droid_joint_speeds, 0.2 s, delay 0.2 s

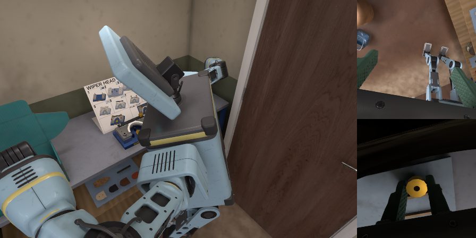R joints 106 134 -116 57 106 -68 59, -157 -800 890, -1 0 -100, -65 76 0, 29. L joints -4 123 39 114 123 -88 41, 384 340 1185, 0 0 -100, 0 -100 0, 110. Torso joints 472. Base. Camera 31 620 1770, 1 -77 -64, -100 -4 3

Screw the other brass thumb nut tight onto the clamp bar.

[-0.46, 0.08, 0.50, 0.41, 0.08, -0.21, 0.33, 0.99, -0.01, 0.01, 0.00, 0.00, 0.01, 0.00, 0.01, 0.00, 0.000, 0.000, 0.000, 0.00]
